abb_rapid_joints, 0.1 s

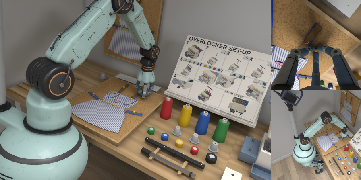R joints 12 37 98 3 37 77, 490 -106 15, 0 1 -100, -2 -100 -1, 9, tips 0 -12 147, 11 7 147, -11 7 147. Torso joints 262. Base. Camera -525 -574 668, 78 40 -49, 50 -86 9
MoveAbsJ [11.8,37.1,97.6,3.4,37.3,77.0], vmax, fine, tool0;
g_MoveTo 9.2;
Set_thumb [0.0,-11.8,146.9];
Set_index [11.3,6.7,146.5];
Set_middle [-11.2,6.6,146.7];
Set_torso [262.0];
Set_base [0.0,0.0,0.0];

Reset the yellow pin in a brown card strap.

MoveAbsJ [11.8,37.2,97.5,3.3,37.3,77.1], vmax, fine, tool0;
g_MoveTo 0.0;
Set_thumb [0.0,-10.2,147.1];
Set_index [9.1,5.6,146.7];
Set_middle [-10.0,6.4,146.9];
Set_base [0.1,0.0,0.0];
